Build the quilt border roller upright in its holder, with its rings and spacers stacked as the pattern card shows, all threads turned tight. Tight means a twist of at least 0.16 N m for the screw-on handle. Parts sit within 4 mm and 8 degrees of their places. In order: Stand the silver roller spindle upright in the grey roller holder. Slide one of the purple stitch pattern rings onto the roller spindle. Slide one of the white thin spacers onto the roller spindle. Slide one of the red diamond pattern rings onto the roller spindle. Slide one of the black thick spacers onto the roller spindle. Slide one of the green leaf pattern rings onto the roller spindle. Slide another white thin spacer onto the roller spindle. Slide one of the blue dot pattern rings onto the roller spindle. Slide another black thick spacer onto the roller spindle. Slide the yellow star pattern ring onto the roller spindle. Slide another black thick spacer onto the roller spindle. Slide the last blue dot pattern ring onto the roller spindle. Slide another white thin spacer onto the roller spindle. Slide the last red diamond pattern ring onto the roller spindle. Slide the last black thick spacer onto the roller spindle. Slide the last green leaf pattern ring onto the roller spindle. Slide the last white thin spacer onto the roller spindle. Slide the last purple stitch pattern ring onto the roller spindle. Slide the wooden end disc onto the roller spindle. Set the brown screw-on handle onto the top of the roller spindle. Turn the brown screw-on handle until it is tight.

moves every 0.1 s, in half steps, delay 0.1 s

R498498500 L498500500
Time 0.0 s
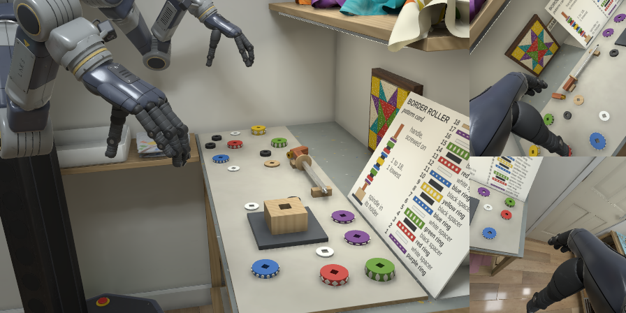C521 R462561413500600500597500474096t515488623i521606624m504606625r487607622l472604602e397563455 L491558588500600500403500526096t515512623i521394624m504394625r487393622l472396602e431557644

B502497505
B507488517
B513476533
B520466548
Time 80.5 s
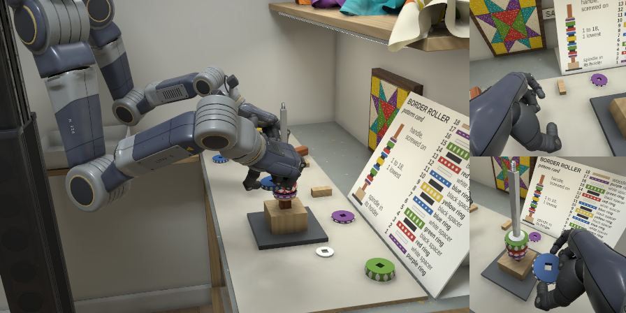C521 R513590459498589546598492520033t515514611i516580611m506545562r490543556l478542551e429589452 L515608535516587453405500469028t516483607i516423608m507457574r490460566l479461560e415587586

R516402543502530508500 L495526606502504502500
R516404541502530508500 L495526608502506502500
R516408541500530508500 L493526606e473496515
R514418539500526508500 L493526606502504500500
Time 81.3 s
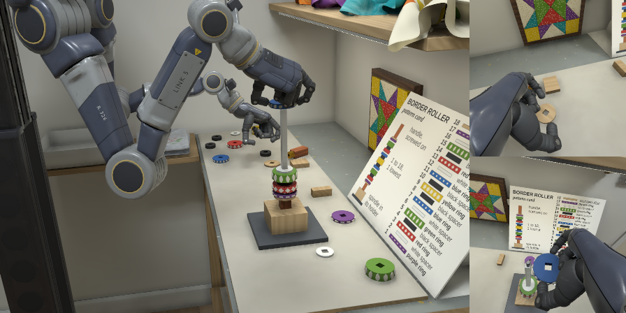C521 R519560473506589546599500488033t515514611i516580611m506545562r490543556l478542551e449582448 L514619579512588453403500475028t516483607i516423608m507457574r490460566l479461560e404586592

L493524600502504500500e506476552
R498500498 L494520588502504500500
L495514570
L498508542500502500500
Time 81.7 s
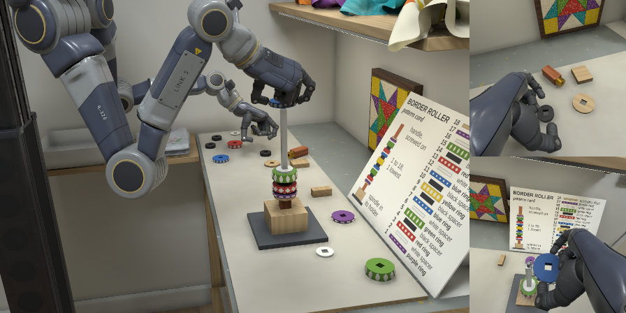C521 R519560473505588547599500488033t515514611i516580611m506545562r490543556l478542551e449582448 L513624601511588454402500478028t516483607i516423608m507457574r490460566l479461560e405581603

L499504516
hold
L498498498
hold
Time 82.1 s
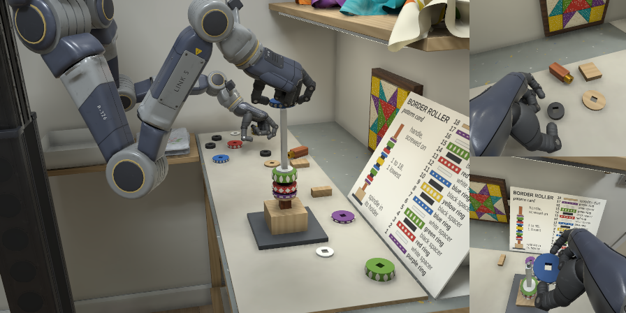C521 R519560473505588547599500488033t515514611i516580611m506545562r490543556l478542551e449582448 L513624603510588454402500479028t516483607i516423608m507457574r490460566l479461560e406580604

hold
hold
L498500498
L498500496
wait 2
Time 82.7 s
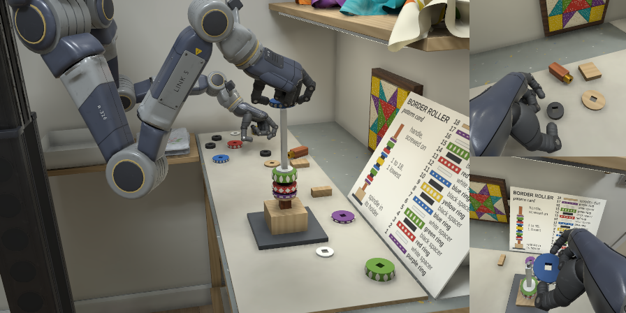C521 R519560473505588547599500488033t515514611i516580611m506545562r490543556l478542551e449582448 L513625603510588454402500479028t516483607i516423608m507457574r490460566l479461560e406580604

hold
R501498512 L506510492
R501496528500498502500 L515524485
R502496536 L517532483
R504500536502498502500 L515532485
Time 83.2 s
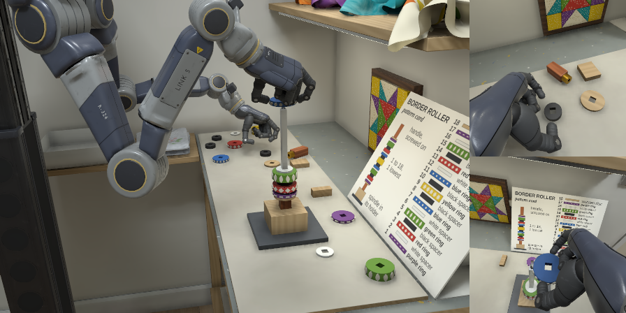C521 R519560476505588547599501489033t515514611i516580611m506545562r490543556l478542551e450581448 L514627601510588454402500479028t516483607i516423608m507457574r490460566l479461560e407580604

R501504528 L508530490
R499506516 L502526494
R496512506 L498514498
R498518500
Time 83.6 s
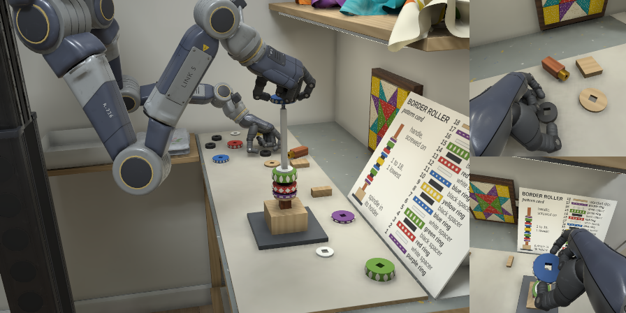C521 R520561482503588548599502490033t515514611i516580611m506545562r490543556l478542551e450582450 L517635599510588454402500479028t516483607i516423608m507457574r490460566l479461560e410581602

R498518498
R498520498
R498532500
R498546500
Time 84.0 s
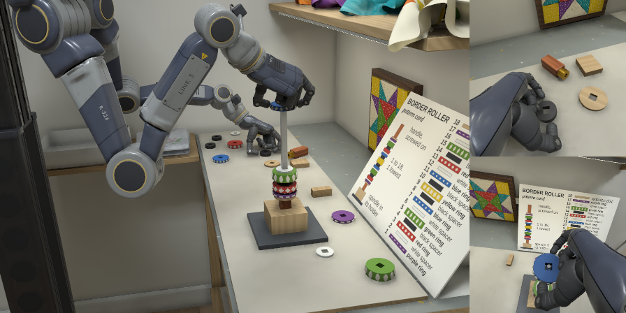C521 R520566482504588548599502489033t515514611i516580611m506545562r490543556l478542551e445584451 L517635599510588454402500479028t516483607i516423608m507457574r490460566l479461560e410581602

R498564498
R498578498500500500500
R498584498
R498582498
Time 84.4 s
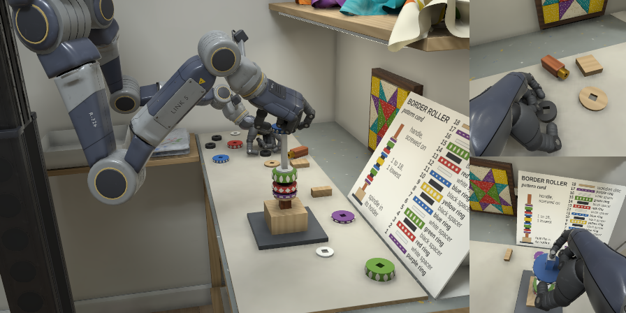C521 R520581482503588548599502490033t515514611i516580611m506545562r490543556l478542551e433588455 L517635599510588454402500479028t516483607i516423608m507457574r490460566l479461560e410581602

R498570498
R498554498
R498536500
R498522500
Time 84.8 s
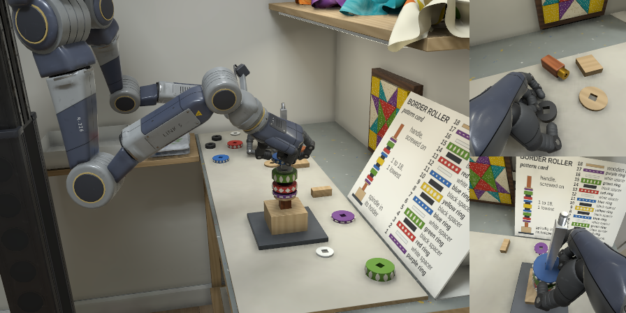C521 R520595482503588548599502490033t515514611i516580611m506545562r490543556l478542551e425590458 L517635599510588454402500479028t516483607i516423608m507457574r490460566l479461560e410581602

R498510500
R498502498
hold
hold
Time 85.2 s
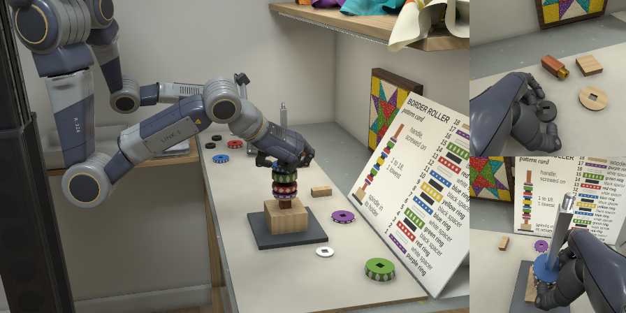C521 R520598482503588548599502490033t515514611i516580611m506545562r490543556l478542551e424590458 L517635599510588454402500479028t516483607i516423608m507457574r490460566l479461560e410581602

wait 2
Rt500503500i500497500 Lt501494500i501505500
Rt501500500i500499500
Rt500498502i500501502 Li501505500
R498498500t499498504i500502504 Li500505500
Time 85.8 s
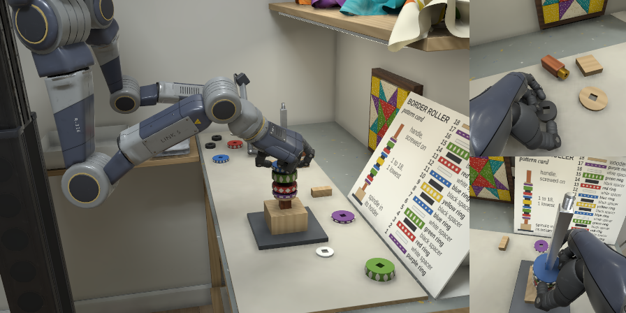C521 R520597482503588548599502490035t515513611i515580612m506545562r490543556l478542551e424590458 L517635599510588454402500479021t517478607i517427608m507457574r490460566l479461560e410581602

Li500505500
Rt500500502 Lt499503499i500501499
R498498498t501499501i500501501m500499505r500500503l500498504 Lt499500499i500502499m500500498r500500499l500500499
Ri500501500m500499506r500499504l500499503 Lt500497498i501503498m500500497r500500497l500500497
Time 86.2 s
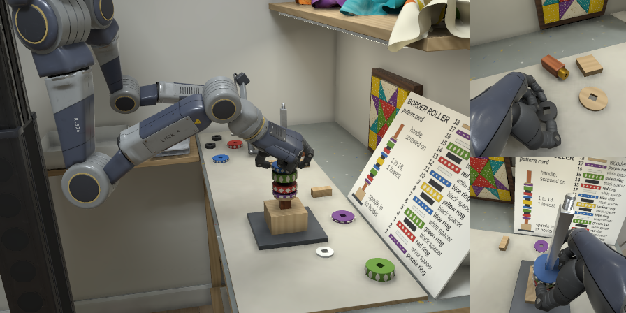C521 R520597482503588548599502490037t515512615i515582616m506545562r490543556l478542551e424590458 L517635599510588454402500479021t516479607i517430608m507457574r490460566l479461560e410581602

Rt500499500m500500506r500498507l501498505 Lt500497499m500500497
Rm500500506r500499504l500500503 Lt501495499i501506498m500500497r500500497l501500497
R498496490m500500506r500501503l500500503 Lm500500497r500500497l501499498
R497492476t500499500r500500502l500500502 Lm500500497l501499498
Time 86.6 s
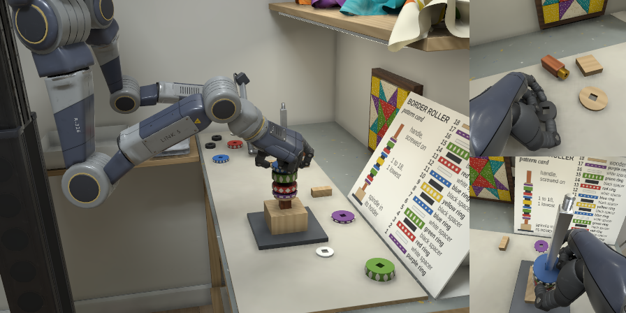C521 R520597482503588548599502490038t515511615i515583616m506544571r490541563l478540556e424590458 L517635599510588454402500479019t517478606i517431607m507456570r490460562l479461556e410581602

R496492456r500500502 L500488494m500500497r500500497l500500498
R497496438 L499468486m500500497l500500498
R507518432r500499501l501500501 L498450466502498500500m500500497r500499497l500500498e490502498
R521550439500502500500r500499501 L497442438502496498500e485508489
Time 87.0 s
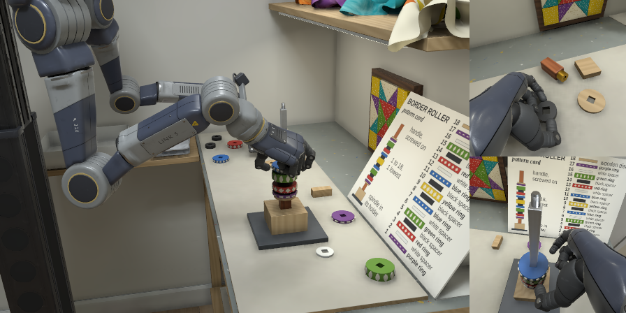C521 R520596472503588548599502490039t515510615i515583616m506544574r490541565l478540558e425590457 L517630597510588454402500478019t517477607i517431607m507456566r490460559l479460554e409581602

R532572446r500499501 L498440420i501507498m500500497r500499498l500499498e489514476
R536580448498502498500l500499501 L498440414500496496500e495516470
R536580450498504496500 L500440414500496496500e497514468
R534576454 L498440414500496494500t499496498i501506498m500499499r499499499l500499499e503512468
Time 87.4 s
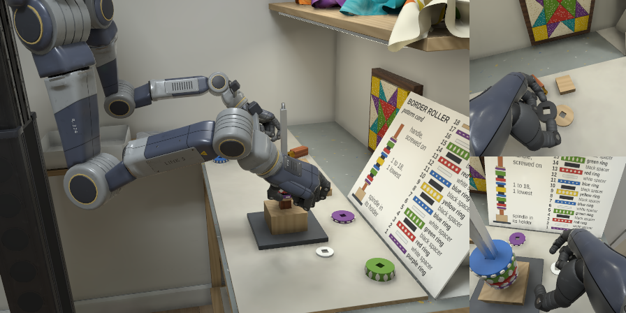C521 R527612460504588547599502488039t515510615i515583616m506544574r490540566l479539559e427590456 L517618580514588455403503475019t517477607i517431608m507456563r490459557l478459552e407585596

R528566461 L498442412500498494500e507510472
R521550469498502498500 L498444410500498494500e513508477
R511530481 L498446410500496496500e519504485
R504510494 L498446410500496496500e530500495
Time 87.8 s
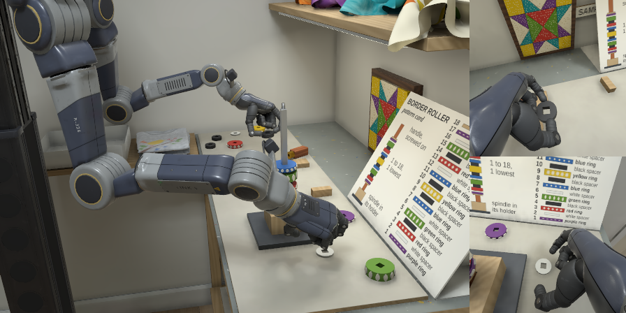C521 R533625452506588547599500487039t515510615i515583616m506544574r490540566l479539560e431589454 L517605561519588456404507473019t517477607i517431608m507455562r490458556l478458551e409586590

R500500500 L498446410e542496504
L498446412500496498500e556490509
L498444412e570482509
L500444412498496502500e582476504
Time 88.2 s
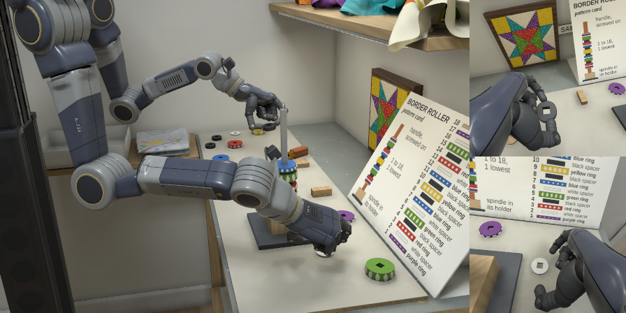C521 R533626452506588546599500487039t515510615i515583616m506544574r490540566l479539560e431589454 L517594541521588457405508470019t517477607i517431608m507455562r490458556l478458551e420584591

L500446410e594468496
L500446410498496504500e597464485
L498446412498496504500e599458471
L498444410498496506500e596454460
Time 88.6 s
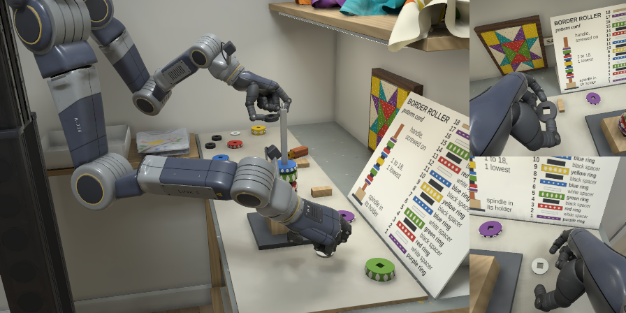C521 R533626452506588546599500487039t515510615i515583616m506544574r490540566l479539560e431589454 L517583524521588456406506468019t517477607i517431608m507455562r490458556l478458551e436579590

L498444410498496506500e590450448
L500444410498498504500e581446438
L498446412500498504500
L498448416500496504500
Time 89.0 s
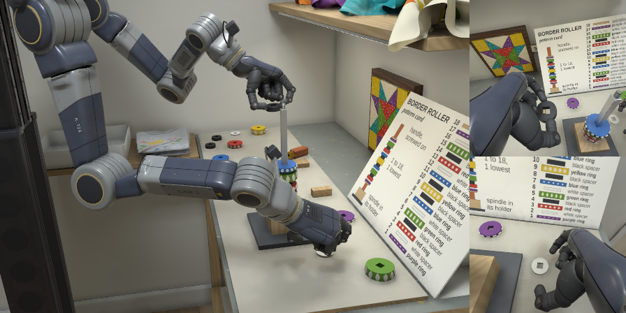C521 R533626451506588546599500487039t515510615i515583616m506544574r490540566l479539560e431589454 L518570502518588456406502465019t517477607i517431608m507455562r490458556l478458551e459565575

L499454428
L497464444498498500500
L496476466
hold
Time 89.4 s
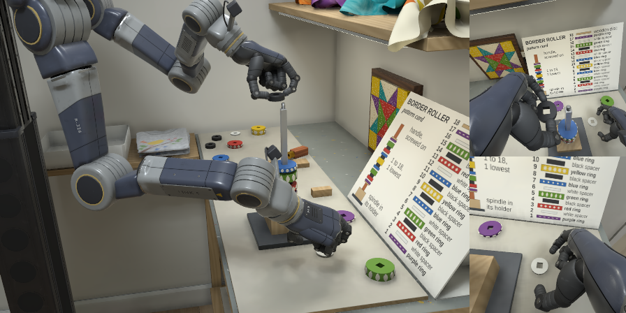C521 R533626451506588546599500487039t515510615i515583616m506544574r490540566l479539560e431589454 L518562488517588456407500463019t517477607i517431608m507455562r490458556l478458551e465559565

hold
hold
hold
hold
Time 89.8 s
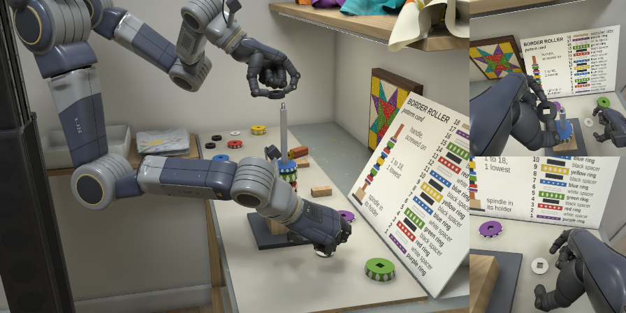C521 R533626451506588546599500487039t515510615i515583616m506544574r490540566l479539560e431589454 L518561487518588456407500463019t517477607i517431608m507455562r490458556l478458551e465558563

hold
hold
L498498504
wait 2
L496500502
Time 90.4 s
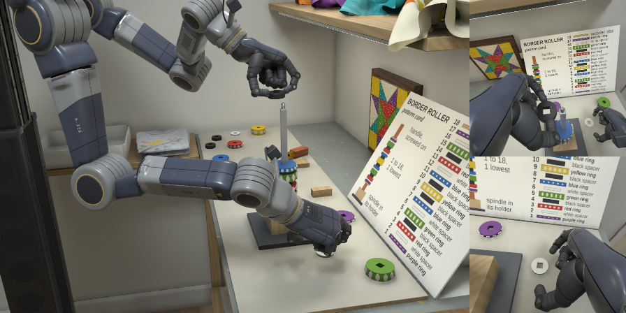C521 R533626451506588546599500487039t515510615i515583616m506544574r490540566l479539560e431589454 L518561487518588456407500463019t517477607i517431608m507455562r490458556l478458551e465558563

L498500500
L502498492500500502500
L505496482498500502500
L509498476498498502500e509484484
L511498475498498502500
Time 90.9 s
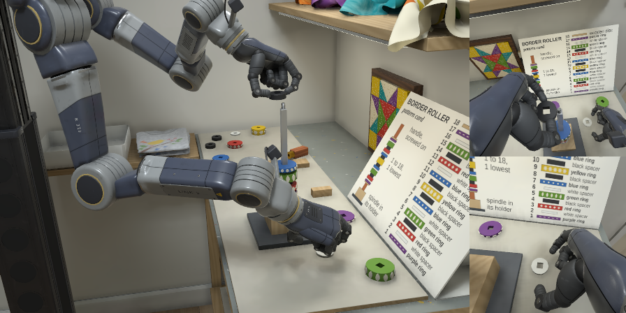C521 R533626451506588546599500487039t515510615i515583616m506544574r490540566l479539560e431589454 L518561485517588456407499463019t517477607i517431608m507455562r490458556l478458551e466557561

L507502482498500502500
L504506490
L500512498498500500500
L496518502
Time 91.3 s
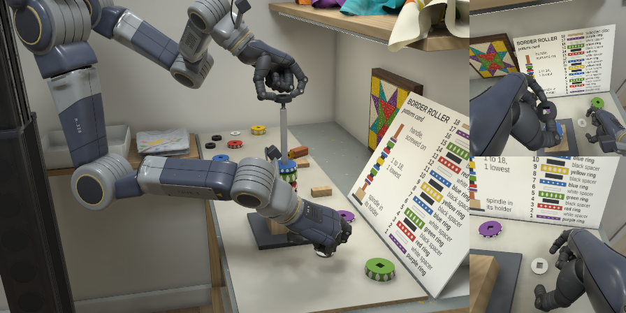C521 R533626451506588546599500487039t515510615i515583616m506544574r490540566l479539560e431589454 L521562480516588455408497462019t517477607i517431608m507455562r490458556l478458551e467555559

L496518502
L498518502
L498528502
L498542502
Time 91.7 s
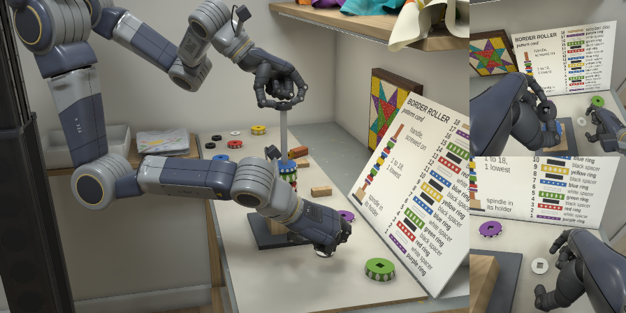C521 R533626451506588546599500487039t515510615i515583616m506544574r490540566l479539560e431589454 L521566480516588454408497462019t517477607i517431608m507455562r490458556l478458551e465558560

L496560502
L498572502e479528515
L498578502e479528515
L498576502e476528511
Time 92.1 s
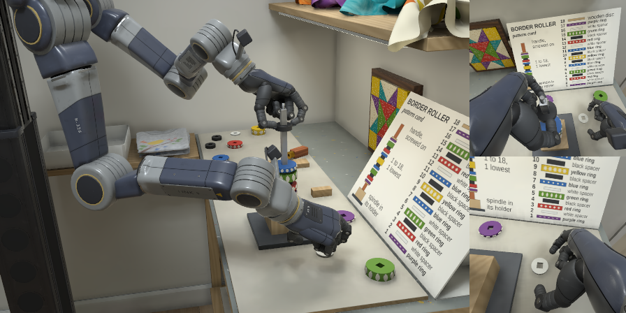C521 R533626451506588546599500487039t515510615i515583616m506544574r490540566l479539560e431589454 L521580480515588455408497462019t517477607i517431608m507455562r490458556l478458551e460564562

L496564502e480522507
L498548502
L498532502
L498520502
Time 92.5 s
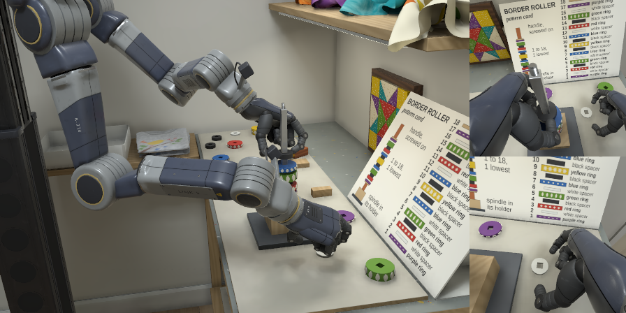C521 R533626451506588546599500487039t515510615i515583616m506544574r490540566l479539560e431589454 L521594480515588455408497462019t517477607i517431608m507455562r490458556l478458551e457568563

hold
L496502502
hold
hold
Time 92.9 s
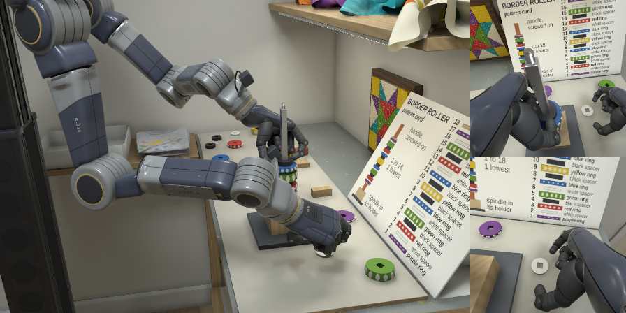C521 R533626451506588546599500487039t515510615i515583616m506544574r490540566l479539560e431589454 L520595480516588455408497462019t516477607i517431608m507455562r490457556l478458551e456569563

Lt499497499i500505499r500499500
L498498502t500499500i500502500
Lt500501500i500499500r500501500
Lt500503500i500498500r500501500
Lt500504500i500497499
Lt499504500i499496500
Lt498509506i498488507m500501505r500500503l500502504
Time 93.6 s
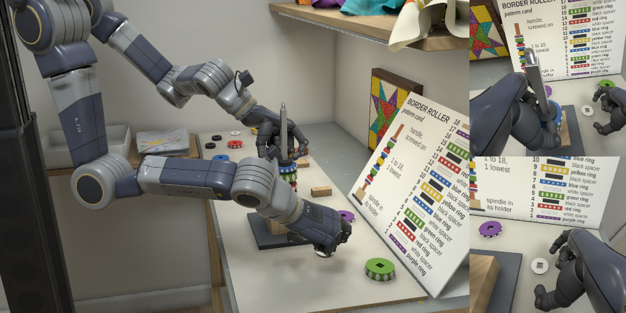C521 R533626451506588546599500487039t515510615i515583616m506544574r490540566l479539560e431589454 L521595480516588455408497462025t516481607i517427608m507455562r490458556l478458551e456569563

Lt498509507i499491507m500502507r500501503l500501503
Li499492506m500501509r500501507l501502506
Lt499503503l501500503
Lt500501502m500499504l500500503
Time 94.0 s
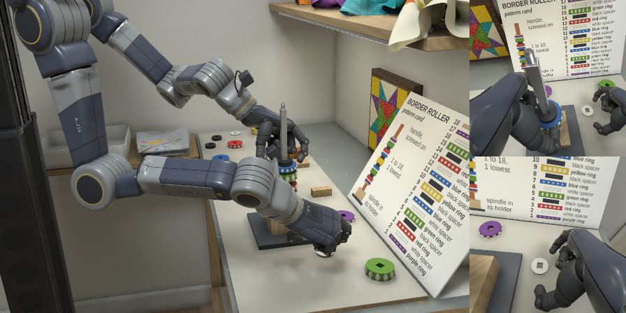C521 R533626451506588546599500487039t515510615i515583616m506544574r490540566l479539560e431589454 L521595480516588455408497462039t514490614i515416616m507457572r490460563l479460556e456569563

Lr500500502l500500502
Lr500500502
Lr500500502
L496496504m500500501l501500501
L491492518
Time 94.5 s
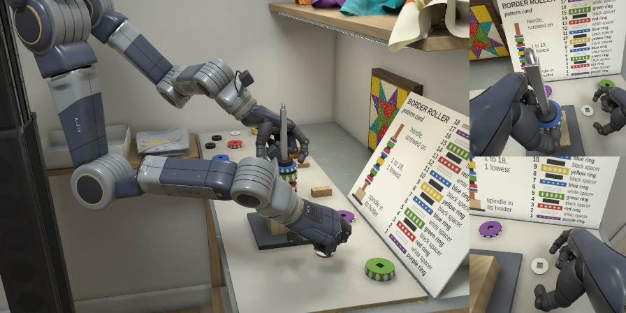C521 R533626451506588546599500487039t515510615i515583616m506544574r490540566l479539560e431589454 L520595480516588454408497462039t515490615i515416616m507456574r490460566l478460558e456569564

L484490537l500501501
L479490561500498500500
L476492583500494500500e464528554
L481502599500488500500e453532558
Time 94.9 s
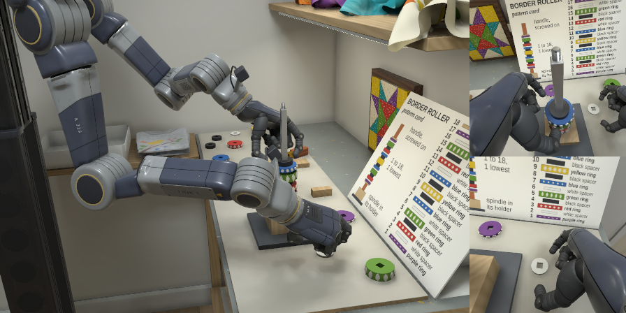C521 R533626451506588547599500487039t515510615i515583616m506544574r490540566l479539560e431589454 L517593490516588455408497461039t515490615i515416616m507456574r490459566l478461560e450574572

L489514607500484500500e442534553
L493520608502482500500e434534545
L493520608502482500500e428532535
L491520609502482500500e423530528
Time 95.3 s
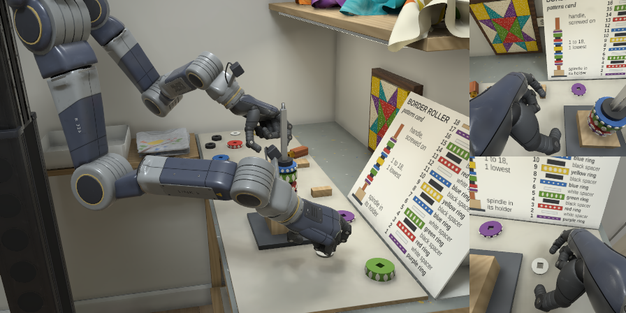C521 R533626452506588547599500487039t515510615i515583616m506544574r490540566l479539560e431589454 L515596513522588457413497450039t515490615i515416616m507456574r490460566l478461560e436581582

L491520609502482500500e423528518
L491520609502482500500e422524508
L491518609500482500500e424520496
L493518608500480500500e429518485
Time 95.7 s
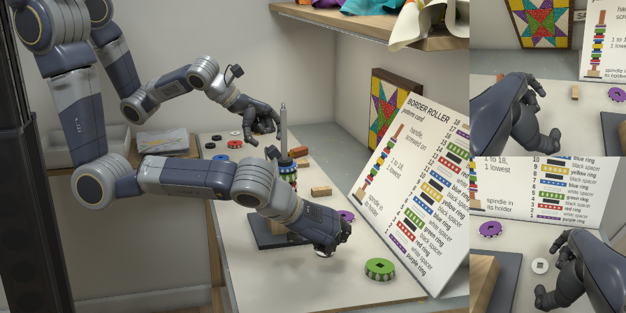C521 R533626452506588546599500487039t515510615i515583616m506544574r490540566l479539560e431589454 L514601537527588461421498439039t515490615i515416616m507456574r490460566l478461560e418587584

L493520608502480500500e437516475
L491520609502482500500e445512471
L491518609502482500500
L493518608502480500500
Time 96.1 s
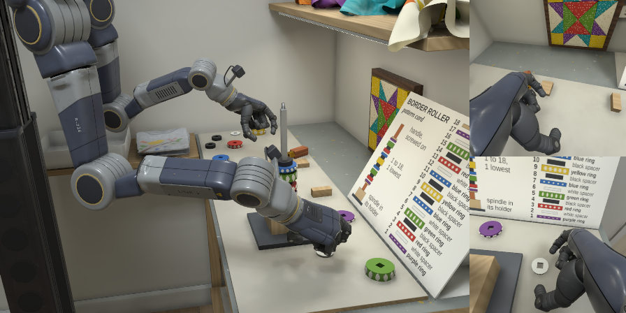C521 R533626452506588546599500487039t515510615i515583616m506544574r490540566l479539560e431589454 L513605561532588465430498428039t515490615i515416616m507456574r490460566l478461560e406590578

L493520608502480500500
L491520609500482500500
L491520609500482500500
L493518608502482500500
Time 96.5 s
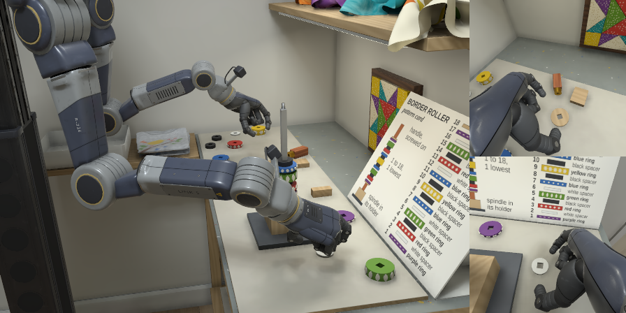C521 R533626452506588546599500487039t515510615i515583616m506544574r490540566l479539560e431589454 L512610585537588471441498419039t515490615i515416616m507456574r490459566l478461560e402590574

L493518608502480500500
L491520607502480498500
L491518607502482498500e506494534
L493518606500482500500
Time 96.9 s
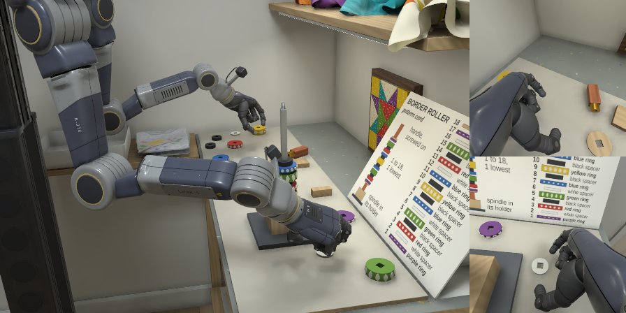C521 R533626452506588546599500487039t515510615i515583616m506544574r490540566l479539560e431589454 L511613606540588476451499413039t515490615i515416616m507456574r490460566l478461560e403590576

L493518608500480500500
L493518606502480500500
L493518606502482500500
L493518604502482500500
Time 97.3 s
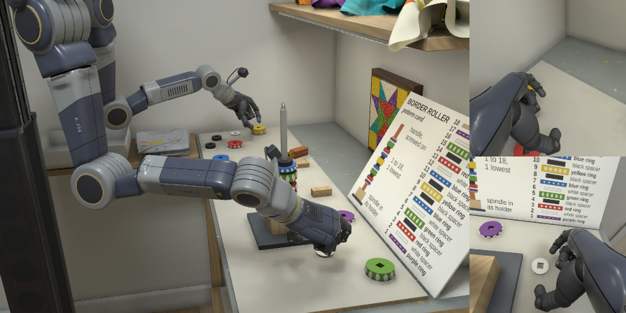C521 R533626452506588546599500487039t515510615i515583616m506544574r490540566l479539560e431589454 L510618632543588483466499406039t515490615i515416616m507456574r490460566l478461560e406587588

L493516598502482500500e514482549
L494512580502486498500
L493508558502490498500
L495504528500494500500
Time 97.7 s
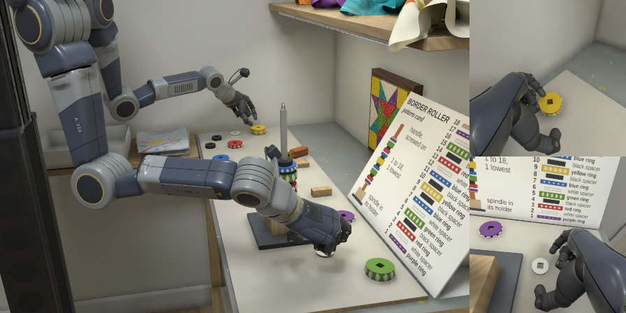C521 R533626452506588546599500487039t515510615i515583616m506544574r490540566l479539560e431589454 L509622652546588489476500403039t515490615i515416616m507456574r490460566l478461560e409584596

L498500508
hold
L498498498
hold
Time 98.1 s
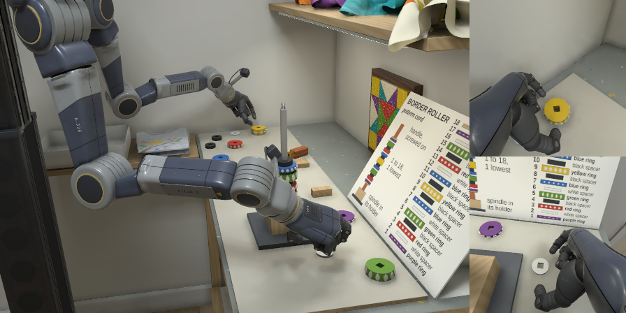C521 R533626452506588546599500487039t515510615i515583616m506544574r490540566l479539560e431589454 L509622655546588489478500402039t515490615i515416616m507456574r490460566l478461560e409584597

hold
hold
L500498496
hold
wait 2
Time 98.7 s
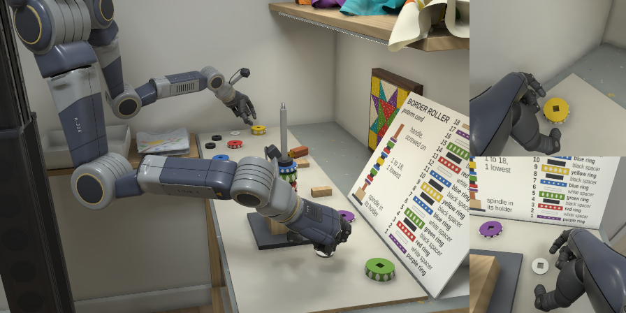C521 R533626452506588546599500487039t515510615i515583616m506544574r490540566l479539560e431589454 L509622654546588490478500402039t515490615i515416616m507456574r490460566l478461560e409584597

L508512504
L518524509
L523530511
L518530509
